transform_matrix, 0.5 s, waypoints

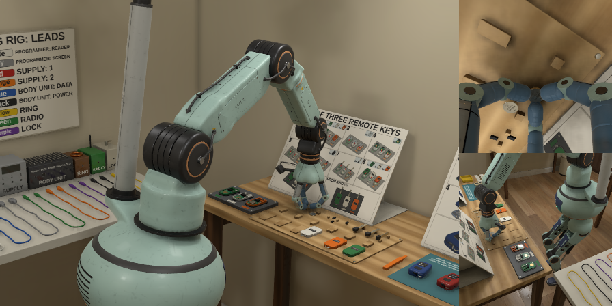R 502 289 8, 1 0 -100, 95 31 1, 14, tips 0 -15 133, 13 8 133, -13 7 133. Base. Camera -509 -1327 770, 40 87 -30, 91 -41 2
matrix: -0.305 0.952 0.005 0.502 0.952 0.305 0.001 0.289 -0.001 0.005 -1.000 0.008; gripper: 0.014; thumb: 0.000 -0.015 0.133; index: 0.013 0.008 0.133; middle: -0.013 0.007 0.133
base: 0.000 0.000 0.000

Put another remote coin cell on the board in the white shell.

matrix: -0.305 0.952 0.005 0.480 0.952 0.305 0.001 0.308 -0.001 0.005 -1.000 0.032; gripper: 0.000; thumb: 0.000 -0.013 0.131; index: 0.010 0.005 0.131; middle: -0.010 0.006 0.131
